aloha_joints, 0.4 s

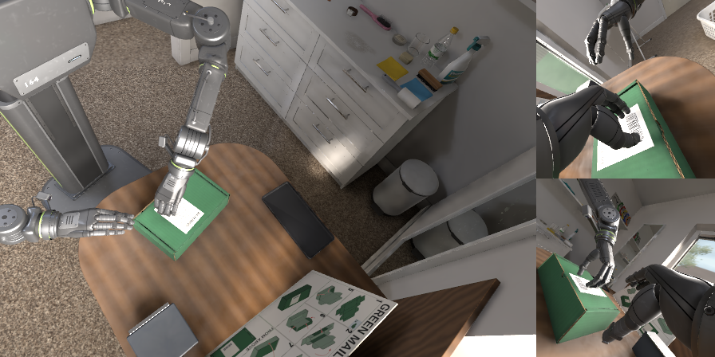R joints 5 67 -32 123 142 2 -86, 471 -176 128, 53 46 -71, 53 47 70, 81, tips 12 -10 103, 18 88 105, 3 89 105, -10 89 102, -24 86 87. L joints 92 20 -112 88 108 -33 -25, 508 -44 89, 1 0 -100, -15 99 0, 35, tips 12 -16 104, 18 -63 105, 3 -63 105, -10 -64 102, -23 -66 92. Torso joints 735. Base. Camera 787 -272 888, -11 51 -86, 81 55 22
[1.598, 0.357, -1.955, 1.532, 1.877, -0.583, -0.432, 0.43, 0.012, -0.016, 0.104, 0.018, -0.063, 0.105, 0.003, -0.063, 0.105, -0.010, -0.064, 0.102, -0.023, -0.066, 0.092, 0.083, 1.174, -0.561, 2.142, 2.472, 0.027, -1.500, 1.00, 0.012, -0.010, 0.103, 0.018, 0.088, 0.105, 0.003, 0.089, 0.105, -0.010, 0.089, 0.102, -0.024, 0.086, 0.087, 0.735, 0.000, 0.000, 0.000]

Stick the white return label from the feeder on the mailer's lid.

[1.624, 0.375, -1.987, 1.572, 1.868, -0.554, -0.394, 0.61, 0.012, -0.007, 0.104, 0.018, -0.073, 0.105, 0.003, -0.073, 0.105, -0.010, -0.072, 0.102, -0.023, -0.074, 0.092, 0.371, 1.286, -0.653, 1.903, 2.406, -0.447, -1.282, 1.00, 0.012, -0.011, 0.104, 0.018, 0.089, 0.104, 0.003, 0.090, 0.105, -0.010, 0.090, 0.102, -0.024, 0.088, 0.086, 0.733, 0.000, 0.000, 0.000]
